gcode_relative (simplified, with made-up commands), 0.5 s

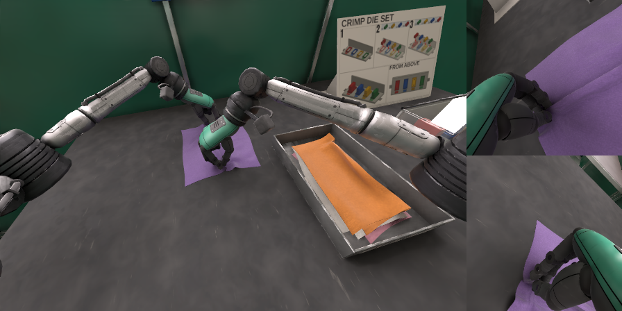R 493 136 15, 0 1 -100, -42 91 1, 0, tips 15 34 123, 25 44 124, 7 44 124, -10 40 59, -21 40 53. L 665 225 15, 0 1 -100, -48 88 1, 0, tips 16 -54 122, 24 -69 125, 6 -65 125, -11 -43 56, -22 -42 51. Base. Head 12 28. Camera 225 19 338, 67 18 -72, 20 -98 -7

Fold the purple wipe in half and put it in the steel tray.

T1 G91 G1 X0.2 Y0.0 Z7.5
T1 M100 (thumb) 0.6 1.3 -0.7
T1 M100 (index) -1.3 -1.6 -1.5
T1 M100 (ring) 0.1 0.8 -1.6
T1 M100 (little) -0.7 1.8 -2.1
T2 G91 G1 X-0.2 Y-0.1 Z6.8 A0.0 B0.0 C0.0 S0.2
